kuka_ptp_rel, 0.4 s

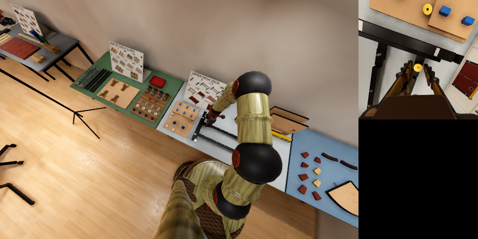R joints -20 33 39 93 -1 14 -91, 499 167 67, 1 0 -100, 93 36 0, 32. Torso joints 429. Base. Camera 33 221 1057, 36 18 -92, 44 -90 0

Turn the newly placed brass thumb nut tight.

PTP_REL {A1 0.24, A2 0.10, A3 -0.03, A4 -0.05, A5 1.10, A6 0.14, A7 -45.40}
GRIP(0.0)
